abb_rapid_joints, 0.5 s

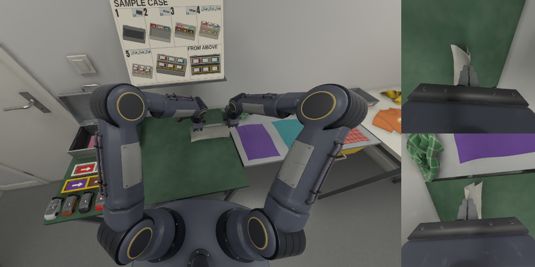R joints -4 38 6 93 -38 38 -65, 576 -156 123, 33 4 -94, -93 -13 -33, 2. L joints -25 47 1 89 -44 45 -27, 555 24 119, 33 5 -94, 93 13 34, 2. Torso joints 499. Base. Head 0 52. Camera 48 -1 706, 61 0 -79, 0 -100 0
T_ROB_R: MoveAbsJ [-4.1,37.6,5.7,92.6,-38.0,38.3,-65.1], vmax, fine, tool0;
T_ROB_R: g_MoveTo 2.1;
T_ROB_L: MoveAbsJ [-25.2,46.5,1.2,88.8,-44.3,44.7,-27.3], vmax, fine, tool0;
T_ROB_L: g_MoveTo 2.0;
Set_torso [498.9];
Set_base [0.0,0.0,0.0];
Set_head [0.1,52.1];

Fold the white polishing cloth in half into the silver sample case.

T_ROB_R: MoveAbsJ [-6.4,27.2,7.2,98.2,-34.8,46.0,-63.3], vmax, fine, tool0;
T_ROB_R: g_MoveTo 0.9;
T_ROB_L: MoveAbsJ [-26.7,37.5,4.9,92.9,-40.6,51.8,-31.3], vmax, fine, tool0;
T_ROB_L: g_MoveTo 0.0;
